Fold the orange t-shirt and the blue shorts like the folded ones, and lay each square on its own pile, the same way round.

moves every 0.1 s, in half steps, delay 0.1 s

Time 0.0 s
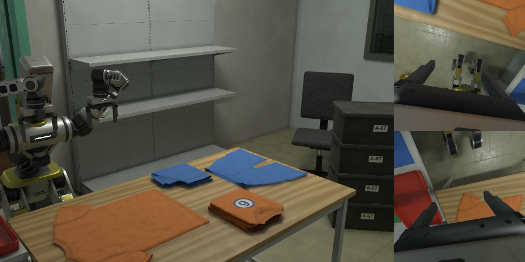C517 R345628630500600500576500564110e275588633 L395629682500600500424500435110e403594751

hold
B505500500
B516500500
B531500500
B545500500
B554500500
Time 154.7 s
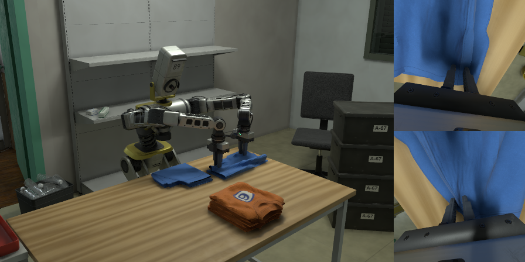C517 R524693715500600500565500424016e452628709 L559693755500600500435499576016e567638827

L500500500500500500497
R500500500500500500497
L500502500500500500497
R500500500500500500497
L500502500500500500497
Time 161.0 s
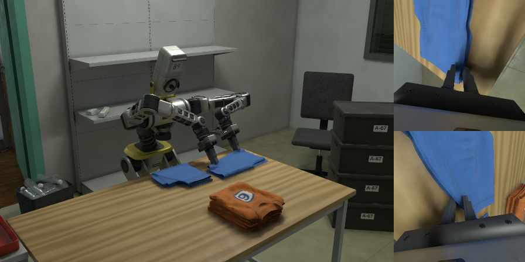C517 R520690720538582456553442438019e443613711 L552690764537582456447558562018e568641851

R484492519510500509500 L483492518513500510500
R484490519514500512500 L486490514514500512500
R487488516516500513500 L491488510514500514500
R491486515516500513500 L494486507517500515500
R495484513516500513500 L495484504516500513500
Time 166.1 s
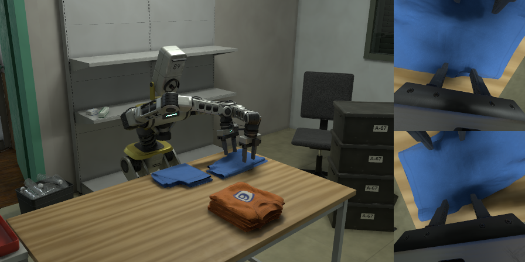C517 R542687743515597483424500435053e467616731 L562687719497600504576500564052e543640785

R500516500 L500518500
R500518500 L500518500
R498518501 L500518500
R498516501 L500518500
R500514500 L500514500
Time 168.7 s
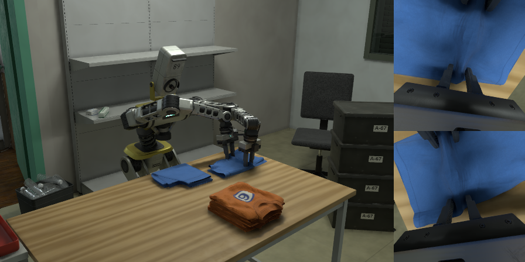C517 R542693743515597483424501435030e468618730 L561693719497600503577500564030e545643787

hold
R500504500498500501497 L502504499500500500497
hold
R500504500500500500497 L500504500501500502497
hold
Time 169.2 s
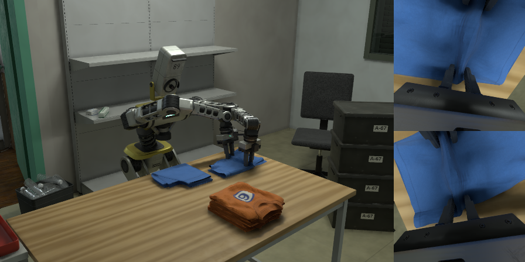C517 R542693743515597482424500436022e468618731 L562693719497600504576500564022e545643786

R500504500500500500497 L500504500500500500497
hold
R502504499501500502497 L502504499500500500497
hold
R500506500500500500497 L500504500502500499497
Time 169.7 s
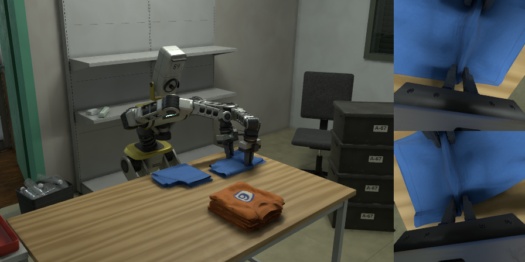C517 R542693743514597483423500436017e468619731 L562693719497600504576500565017e545643786

hold
R500504500500500500497 L500504500500500500497
hold
R501506502500500500497
hold
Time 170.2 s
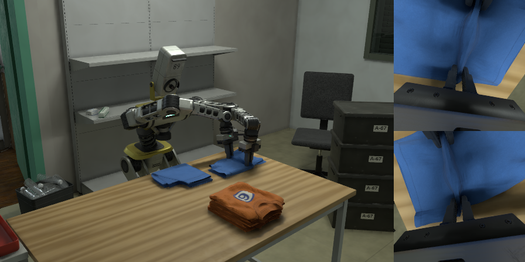C517 R542693743515597483423500436011e468618731 L562693719497600504576500565014e545643787

R500506500
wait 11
R500506500501500502497 L500504500500500500496
hold
R500506500500500500497
R500504500
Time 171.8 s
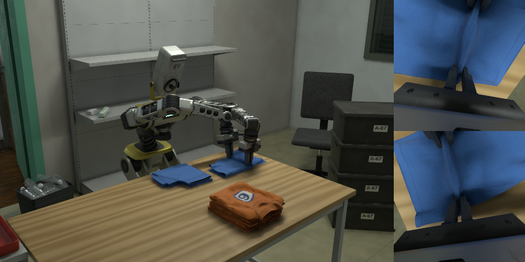C517 R542693743514597483423500436007e468618731 L562693719497600503576500565013e545643787

R500498500 L500498500501502502497
R500492500 L500490500501502502505
R500484500 L499482498
R500476500 L500476500
R500472500 L500474500
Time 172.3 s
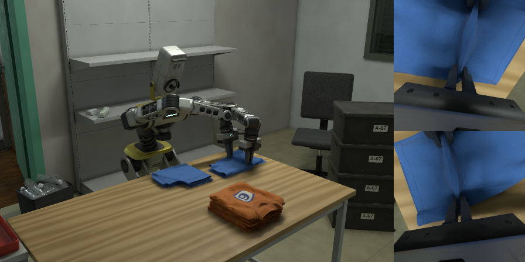C517 R542690743515597482423500436007e467617731 L562690719496600504577500564012e544641786

R500472500 L500474500
R500474500 L498474501e494480496
R498476501 L498476501
R498480501 L500480500
R500484500 L500484500
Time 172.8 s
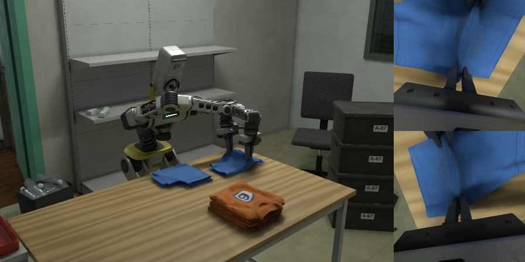C517 R541683743515597482423500436007e466614731 L561684719496600504577500564012e543637786

R500490500 L500490500
hold
hold
hold
R500498500 L500498500
R500490500e501488502 L500490500e500488500
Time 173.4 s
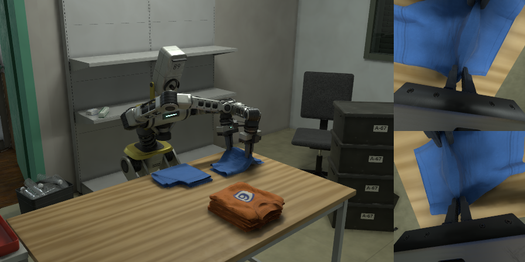C517 R541681743515597482423500436007e466614731 L561682719496600504577500564012e542637785

R500478500e501476502 L500478500e500476500
R500466500e501466502 L500466500e500466500
R500458500e501460502 L500458500e500460500
R500450500e499456503 L500448500e497454497
R501454502e500458500 L500452500e497456499
